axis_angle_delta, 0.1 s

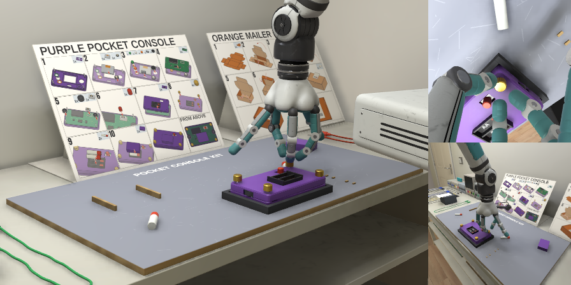R 458 124 76, 0 -1 -100, -100 -9 0, 22, tips 0 -19 147, 111 -36 131, 11 16 146, -11 16 147, -110 -36 132. Base. Camera -617 859 424, 86 -45 -25, -46 -89 2

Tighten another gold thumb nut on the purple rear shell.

position: 0.0 0.0 -0.4; rotation: 0.98 -0.20 0.00 0.6; gripper: 2.2; thumb: 0.0 0.0 0.0; index: 0.4 -0.1 -0.3; middle: -0.1 0.0 0.0; ring: 0.0 0.0 0.0; little: -0.4 -0.1 -0.4
base: 0.0 0.0 0.0
